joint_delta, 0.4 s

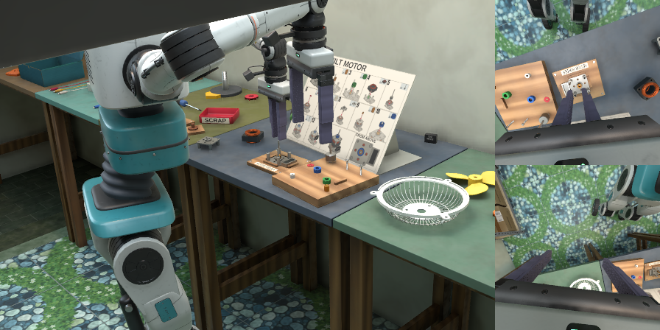R joints 1 111 18 117 -63 95 -148, 330 -386 319, 0 0 -100, 0 100 0, 128. L joints 100 34 -114 101 -86 70 -102, 455 151 101, 1 0 -100, -23 97 0, 22. Torso joints 400. Base. Camera -156 -1532 771, 27 88 -39, 95 -31 -6

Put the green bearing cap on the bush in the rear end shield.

R500500500501500499501500 L511391553422551552352514
